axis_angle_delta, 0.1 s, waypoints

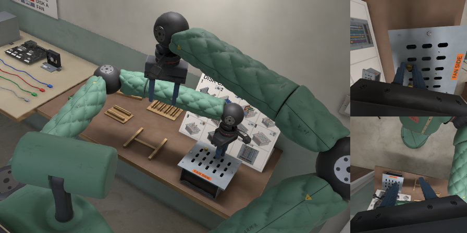R 430 -4 482, 0 0 -100, -47 88 0, 54. L 745 -120 96, 0 0 -100, -97 23 0, 20. Base. Camera -243 -410 1034, 70 37 -61, 55 -82 13

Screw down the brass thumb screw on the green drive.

right position: 0.0 0.0 0.0; rotation: 0.39 -0.85 0.35 0.3
left position: 0.0 0.0 0.0; rotation: -0.14 -0.14 -0.98 0.5; gripper: 0.2
base: 0.0 0.0 0.0
